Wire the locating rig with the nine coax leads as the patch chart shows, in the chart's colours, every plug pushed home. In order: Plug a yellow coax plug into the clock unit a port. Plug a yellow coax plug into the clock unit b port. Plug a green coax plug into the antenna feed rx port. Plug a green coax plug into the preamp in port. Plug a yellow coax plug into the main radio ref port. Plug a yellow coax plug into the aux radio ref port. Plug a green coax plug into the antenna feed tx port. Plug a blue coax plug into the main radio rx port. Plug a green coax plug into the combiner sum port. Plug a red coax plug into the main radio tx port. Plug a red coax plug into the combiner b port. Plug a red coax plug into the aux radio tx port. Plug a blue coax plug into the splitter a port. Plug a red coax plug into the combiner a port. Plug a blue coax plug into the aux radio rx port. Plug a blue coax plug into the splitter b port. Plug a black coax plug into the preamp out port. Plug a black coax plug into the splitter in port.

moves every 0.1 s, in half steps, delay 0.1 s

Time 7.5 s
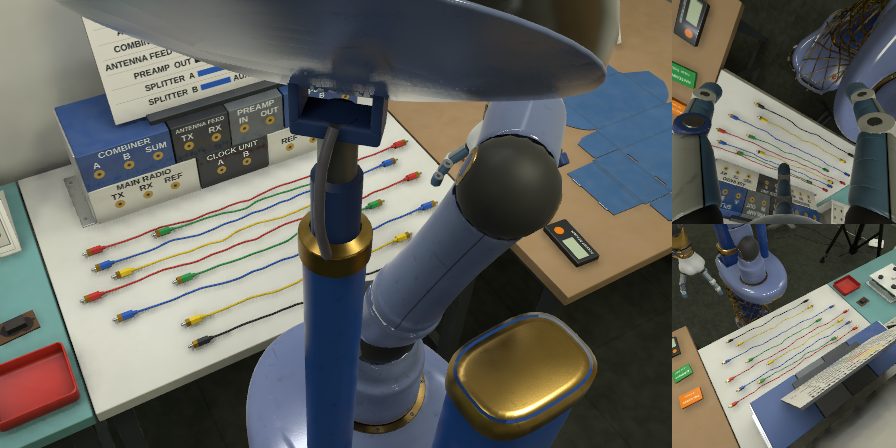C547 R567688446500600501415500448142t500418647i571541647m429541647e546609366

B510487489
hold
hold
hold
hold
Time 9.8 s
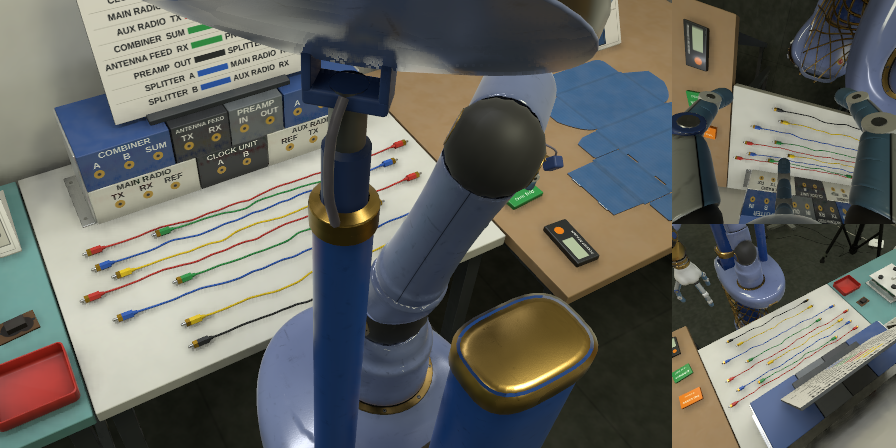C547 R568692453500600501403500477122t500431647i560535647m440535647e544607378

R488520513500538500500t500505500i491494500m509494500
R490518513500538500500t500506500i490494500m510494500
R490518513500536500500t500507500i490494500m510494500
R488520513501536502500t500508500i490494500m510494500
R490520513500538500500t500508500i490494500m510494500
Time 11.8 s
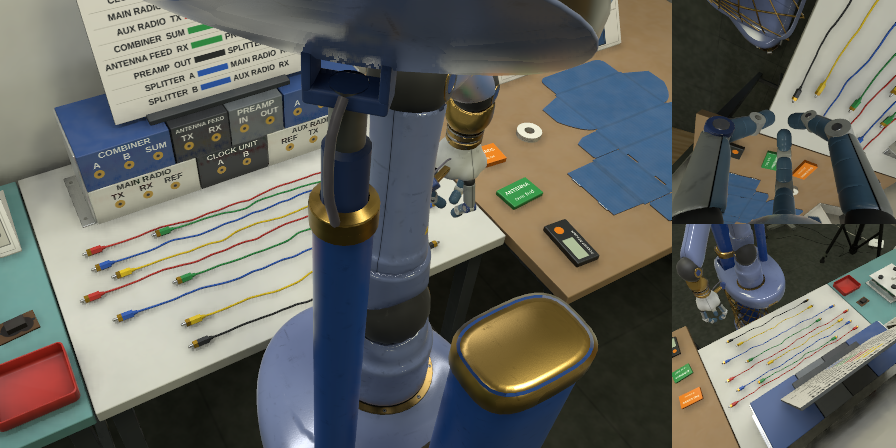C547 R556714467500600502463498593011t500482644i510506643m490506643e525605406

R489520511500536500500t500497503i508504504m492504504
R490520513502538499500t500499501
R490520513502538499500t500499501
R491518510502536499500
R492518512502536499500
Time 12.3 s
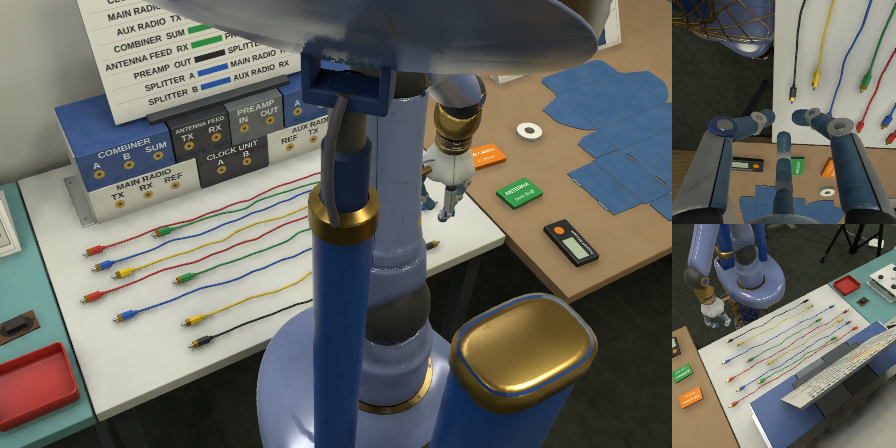C547 R553720470501600502500498600024t500480647i517510647m483510647e520607414

R490520513501536502500
R490520513501536502500e475512529
R492520512502538499500
R491520510502538499500
R491520510502536499500
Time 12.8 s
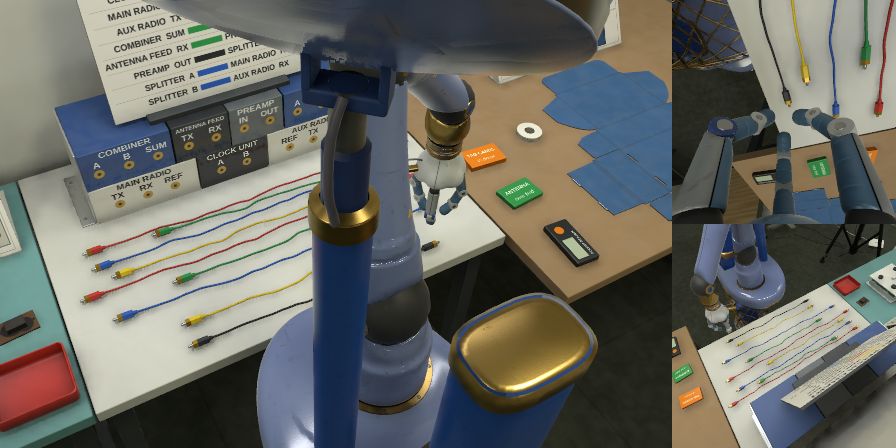C547 R550726473501600502535498594024t500480647i517510647m483510647e514610422

R492520512502536499500
R489520511502538499500
R491522510500538500500
R491522510500536500500
R491522510502536499500
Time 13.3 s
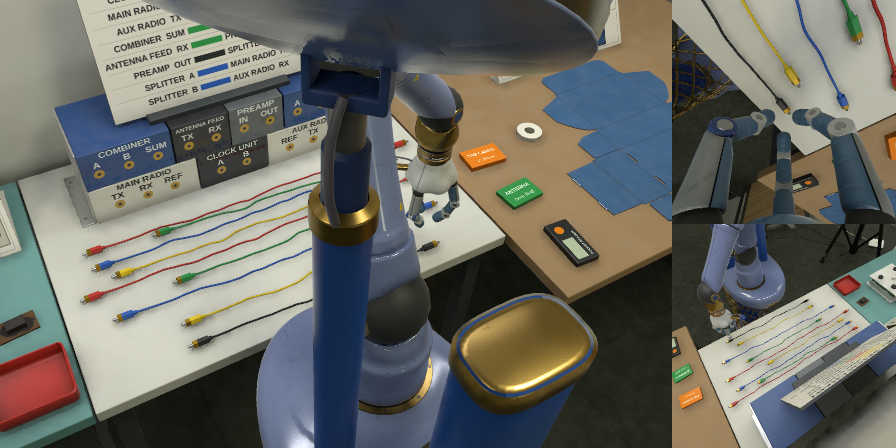C547 R548731476502600502563497578024t500480647i517510647m483510647e509614428

R493522509502536499500
R494520507502536499500
R494520507502532499500
R495516504500524500500
R499510503500516500500
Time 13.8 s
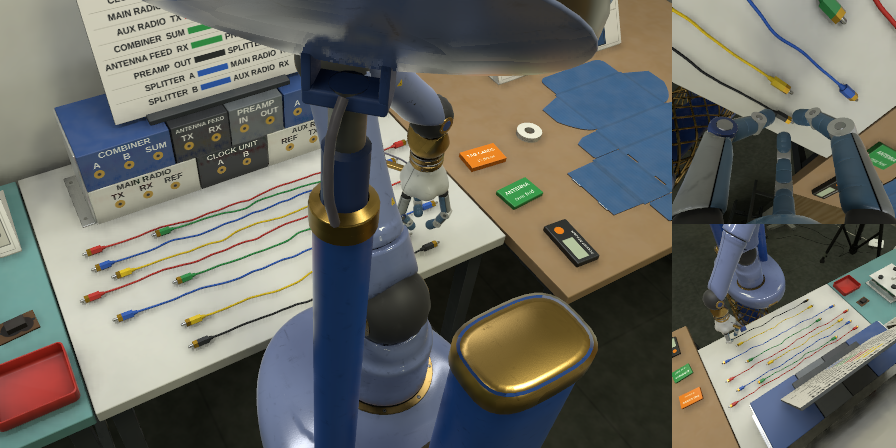C547 R546737478503600502585496553024t500480647i517510647m483510647e504619435

R500504500500508500500
hold
R500500500
hold
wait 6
R484516504500502500500
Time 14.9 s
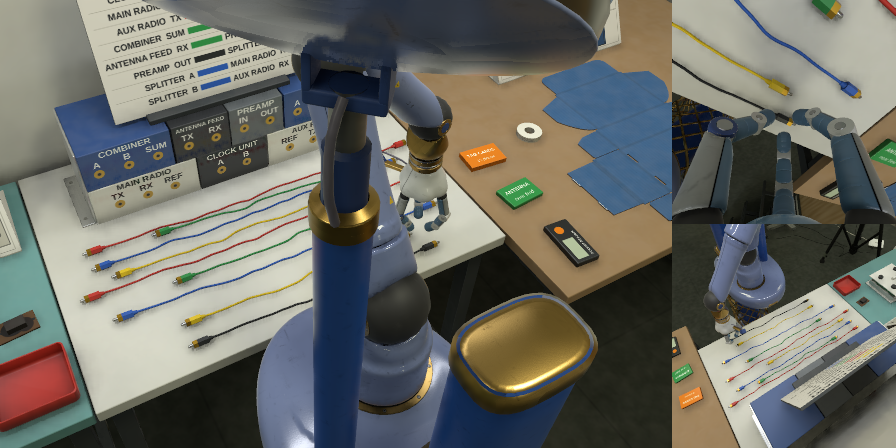C547 R546738479503600501587496550024t500480647i517510647m483510647e503619435

R469534508
R463540510
R469536508
R482530503503500501500
R492526501e498512516
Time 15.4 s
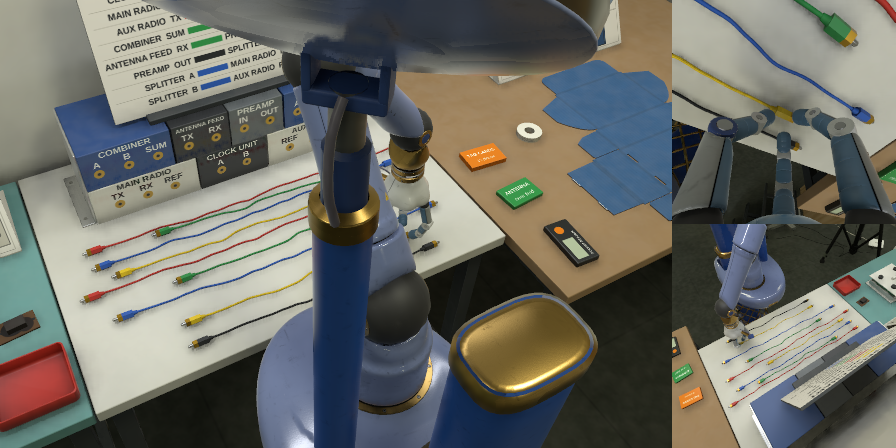C547 R538747480503600501587496549024t500480647i517510647m483510647e500624440

R497516499
R497510499
R499506496
R497504497
Rt500498501
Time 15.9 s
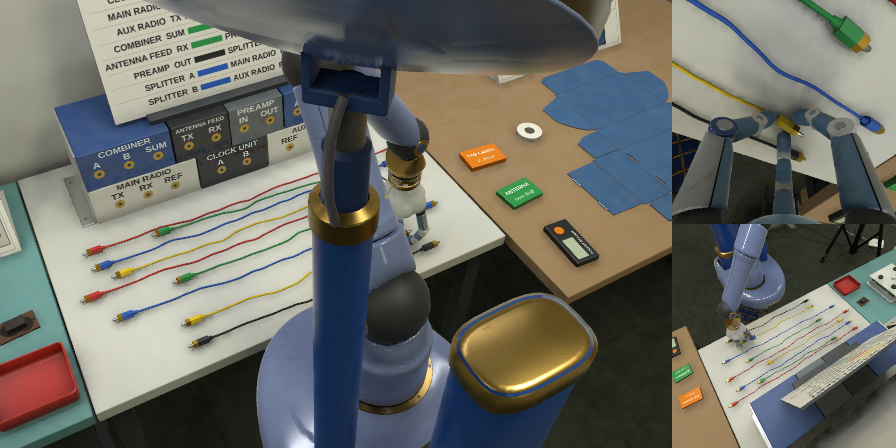C547 R538750480503600502587497549023t500481646i517510647m483510647e500625442

R499502498t500497501
Rt500496502
Rt500495502
Rt500499502i497498500m503498500
R499502498t500503501i495497500m505497500
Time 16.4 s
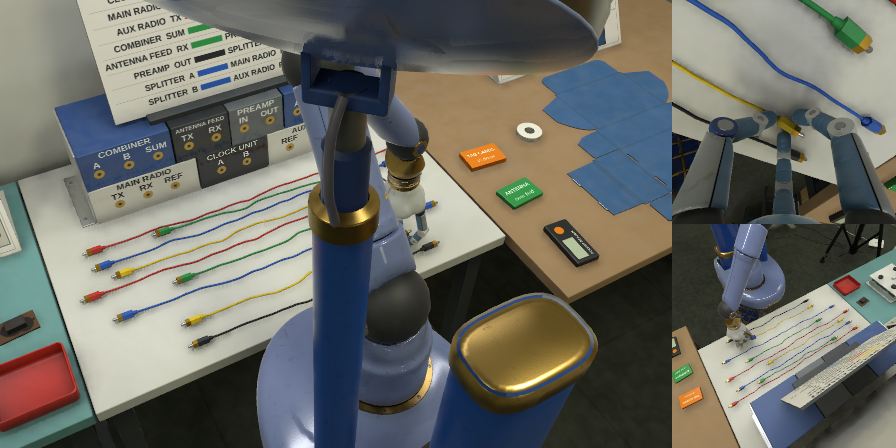C547 R537750480503600502587497549023t500482646i517510647m483510647e499625441

Rt500503501
R499502498t500504501i495497500m505497500
Rt500505500i499500499m501500499
Rt500505500
Rt500506499
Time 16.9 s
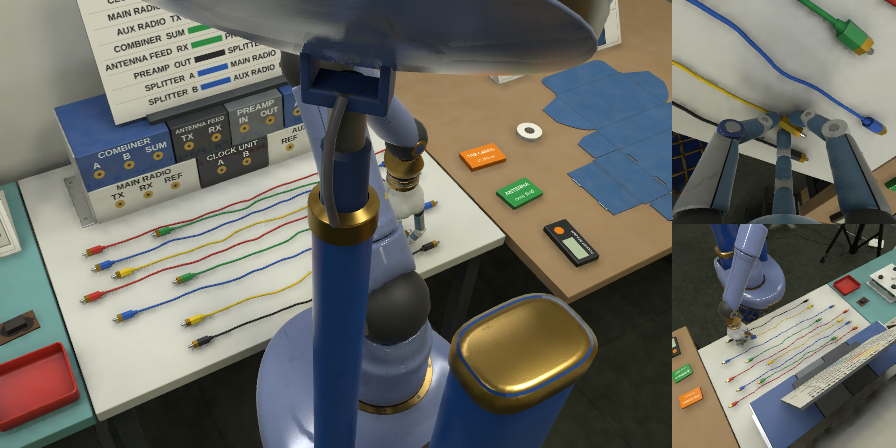C547 R537750479502600502587497549015t500486647i514508647m486508647e499625441

R503506501t500507499
Rt500507499
R503504501502500495500t500502499
R503504501503500492500t500507497i493496497m507496497
R503502501505500490500t500507496i492495496m508495496
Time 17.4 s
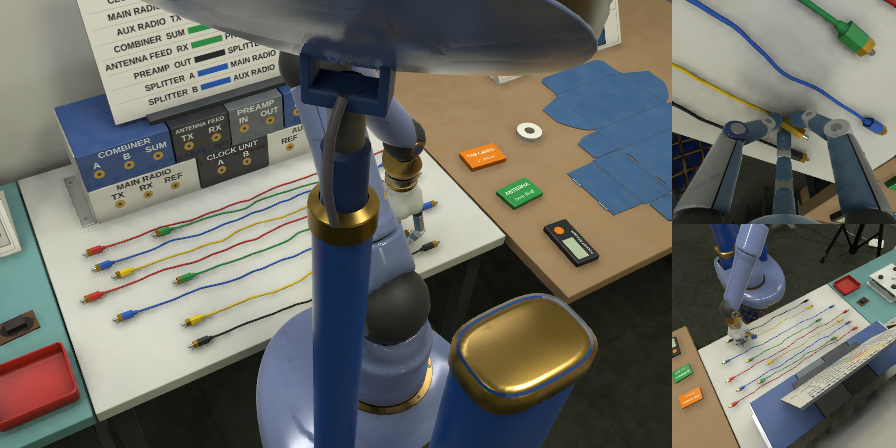C547 R536750479505600503587495549011t500489647i513507646m487507646e498624440

R504502500506502489500i493496497m507496497
R503500501506500489500
R500498500505500490500t500504498i494498497m506497497
R498498501505500490500t500504498i493497496m507497496
R498498501505500490500t500505498i492496496m508496496
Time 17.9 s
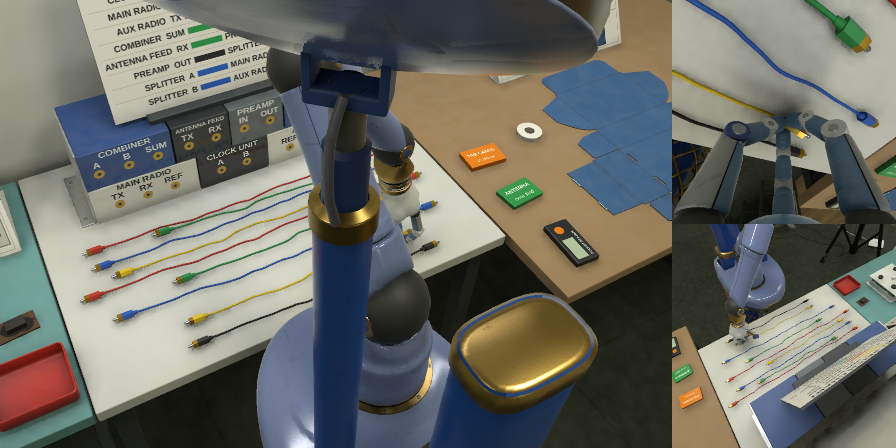C547 R537750479513599507587485548004t500494645i511505645m489505645e495624438

R500498500505500492500t500506497i491496495m509496495
R499498498504500494500i490495494m510495494
Rt500507496i489494493m512494493
R500496500t500508496i488494493m513494493
R500490500t500509495i487493492m514493492
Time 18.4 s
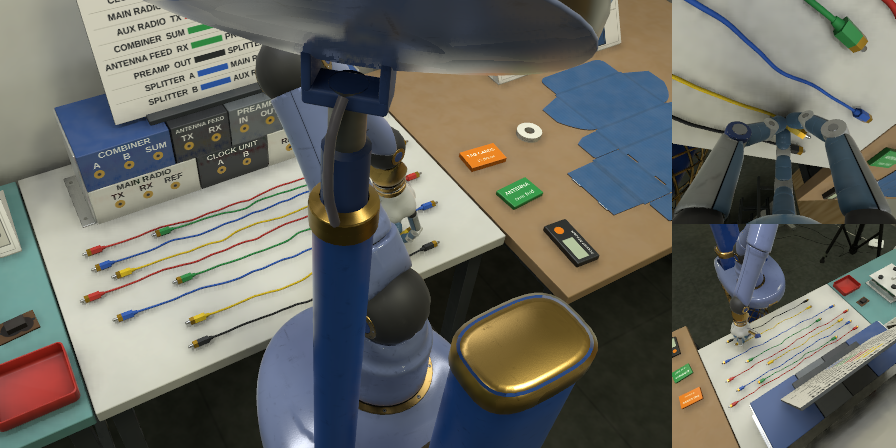C547 R537749479518598510586479547003t500495645i511505645m489505645e492624435

R500482500i486493492
R494468500500494500500
R484458502500486500500
R465460503498476501500
R444468505498468501500
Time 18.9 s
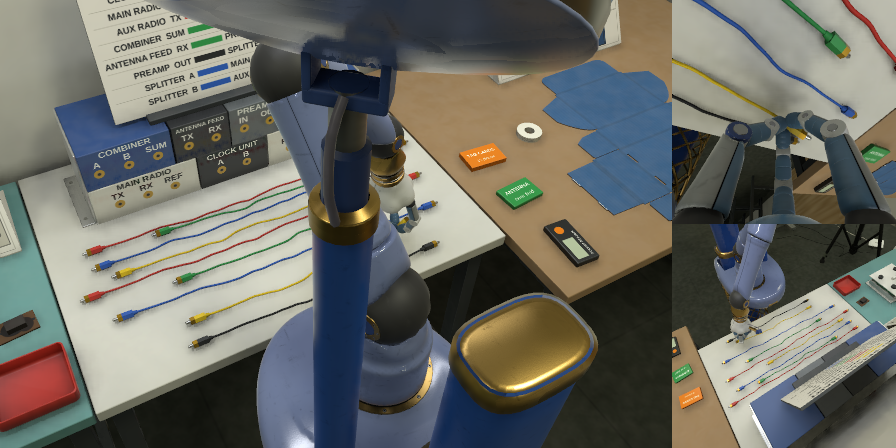C547 R533740479516598512580480556002t500495645i510505645m490505645e490620427

R429482506498462501500
R421494507498462501500
R418500510498462501500
R419502512499462503500
R419500512499462503500
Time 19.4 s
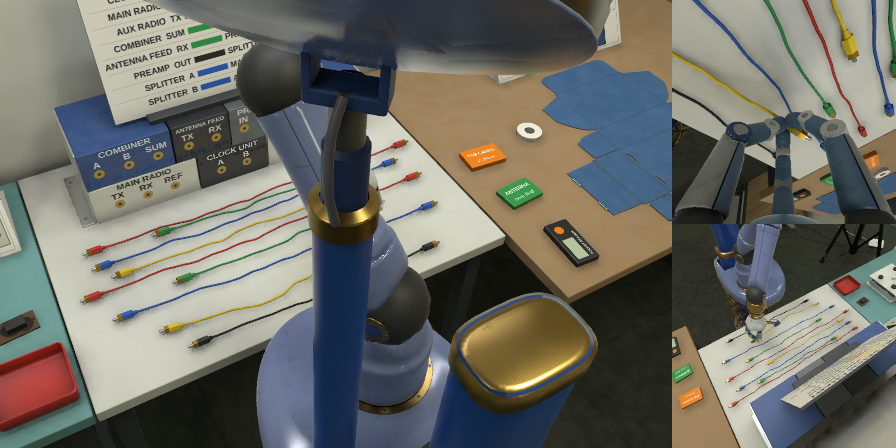C547 R514738481512598515558481579002t500496644i510504645m490505645e488618420

R419500512499462503500
R419500512498464501500
R420500516498464501500
R418500517499462503500e483510500
R421500518499462503500
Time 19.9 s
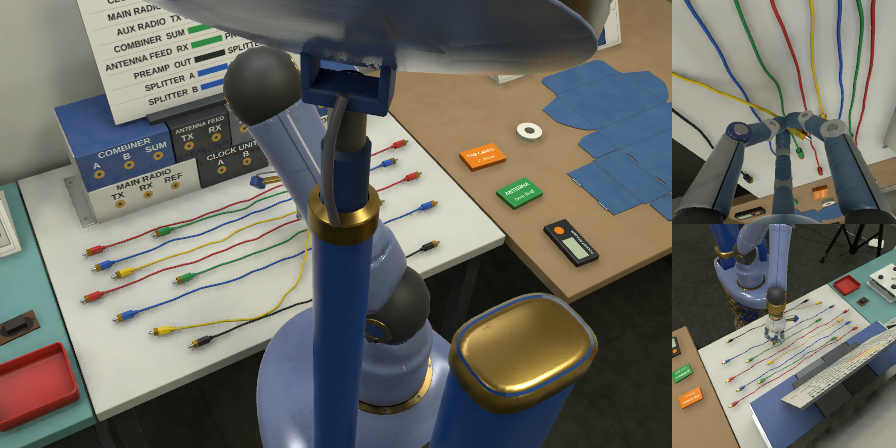C547 R491738485506598517528482594002t500496644i510504645m490505645e484619417

R420500520499462503500
R421500522498462501500
R422500526498462501500
R423500528498464501500
R424498532499464503500
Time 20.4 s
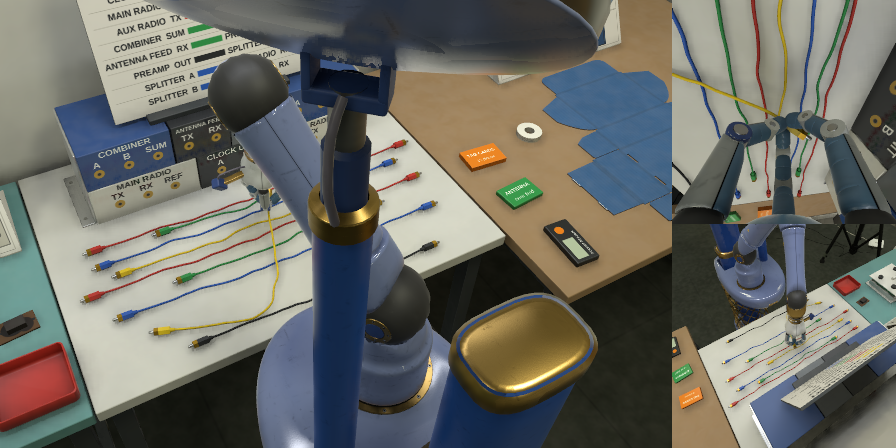C547 R470738491500599516493484598002t500496644i510504645m490505645e479623419

R428500535499462503500
R432504541499462503500
R440508545498466501500
R457516538500472500500
R474524527501478502500
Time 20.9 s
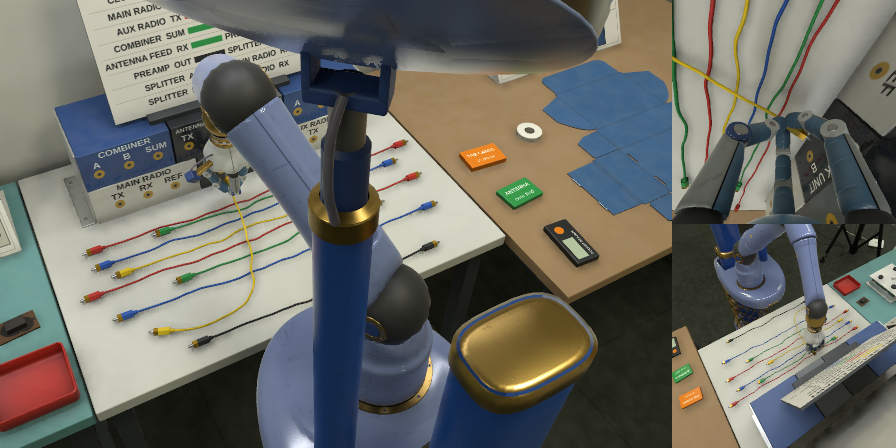C547 R451739501495599513461486591002t500496644i510504645m490505645e475631428

R484522519501484502500
R491518514501488502500
R497510508
hold
R500500500
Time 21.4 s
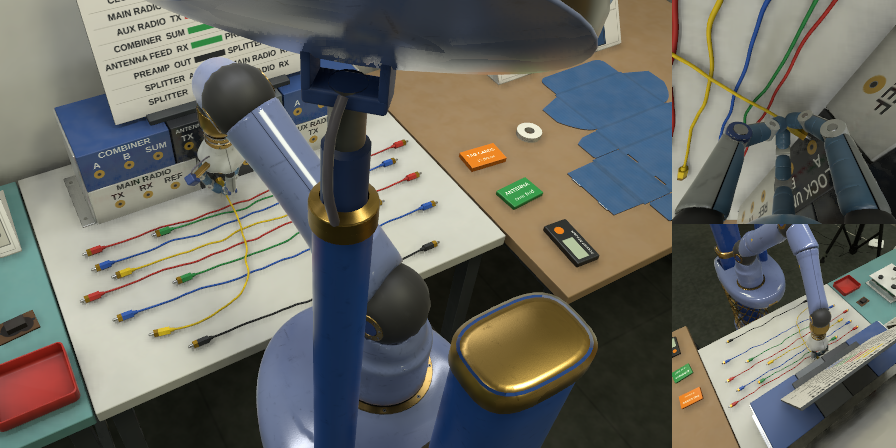C547 R448744505493599513451485586002t500496644i510504645m490505645e474636434

hold
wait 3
R507504512497500499500
R513508523e496518517
R511508524
R505506518
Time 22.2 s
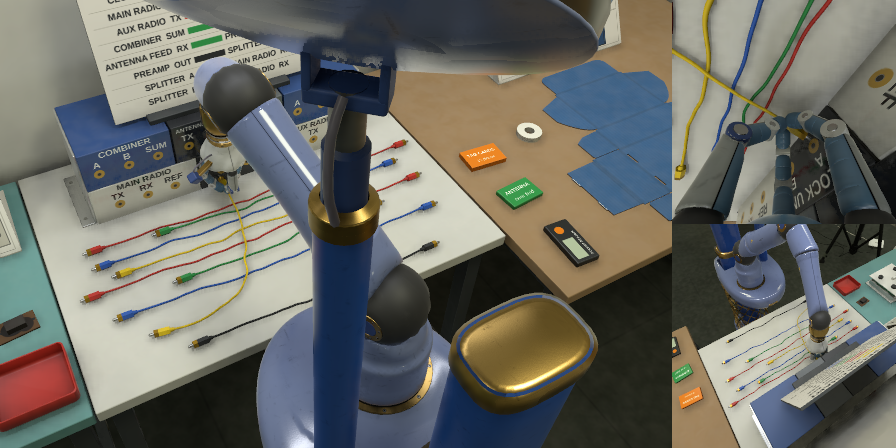C547 R449745507493599512451486586002t500496644i510504645m490505645e473638436

R501502513
R497500510
R496498506
R498496505
R498492505503500501500
